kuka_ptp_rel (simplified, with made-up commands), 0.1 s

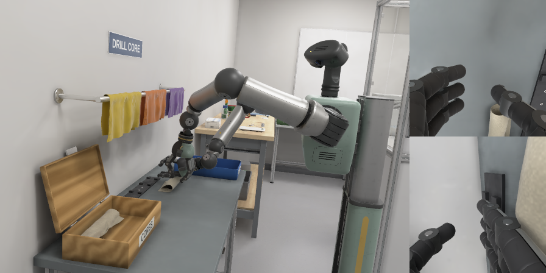R joints 96 22 -139 92 -2 -59 -43, 752 -132 55, 94 1 -34, -34 -1 -94, 29, tips 0 -36 142, 23 8 155, 0 11 156, -23 9 156. L joints 113 17 -120 89 -65 15 -18, 607 102 116, 13 0 -99, 99 2 13, 31, tips 0 25 145, 23 -23 147, 0 -23 146, -23 -23 146. Torso joints 696. Base. Camera 209 1460 534, 21 -96 -17, -97 -23 7

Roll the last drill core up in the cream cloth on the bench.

R: PTP_REL {A1 -0.31, A2 -0.59, A3 -0.33, A4 -0.90, A5 0.70, A6 -0.30, A7 -0.02}
R: GRIP(33.0)
L: GRIP(30.8)
